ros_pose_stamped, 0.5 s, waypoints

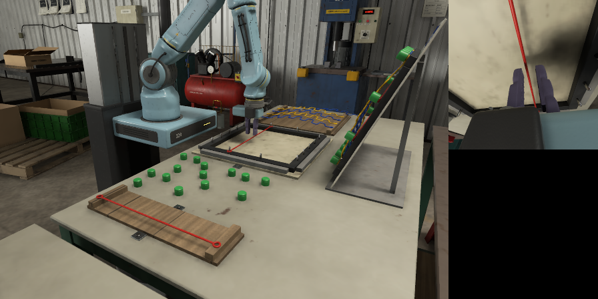R 433 72 42, 1 0 -100, -100 -2 -1, 17. Base. Camera 908 -875 375, -50 79 -36, 84 53 0
pose: {position: {x: 0.4334, y: 0.0717, z: 0.0423}, orientation: {x: -0.714, y: 0.700, z: -0.002, w: 0.003}}
gripper: {position: 0.0170}
base: {forward: 0.0000, left: 0.0000, turn_left: 0.000}

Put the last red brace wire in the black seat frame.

pose: {position: {x: 0.4458, y: -0.0290, z: 0.0680}, orientation: {x: -0.813, y: 0.582, z: -0.001, w: 0.001}}
